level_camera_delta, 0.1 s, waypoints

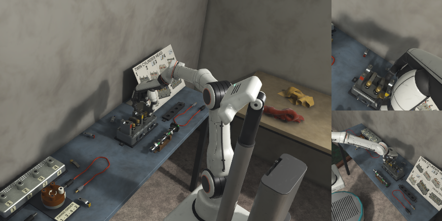R -18 1120 1528, -6 99 -13, -89 1 45, 36, tips 22 28 177, 21 106 178, 9 64 89, -14 60 80, -31 59 73. Base. Camera 2146, 5 59 81, 100 -9 0

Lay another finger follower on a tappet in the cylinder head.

R497503530501494500484t501510499i501490499m500500500r500500500l501499500 B500500500
